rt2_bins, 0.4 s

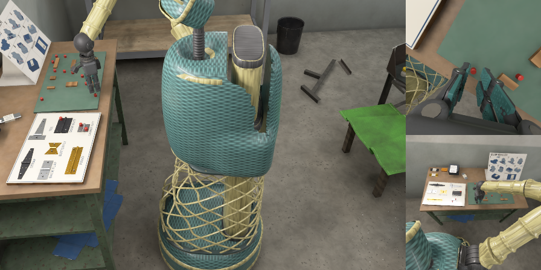R 561 -228 66, 0 0 -100, 47 -88 0, 24. Base. Camera -41 1354 1208, 4 -74 -67, -100 -5 0

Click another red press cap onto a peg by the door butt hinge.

0 128 128 117 128 128 128 209 128 128 128
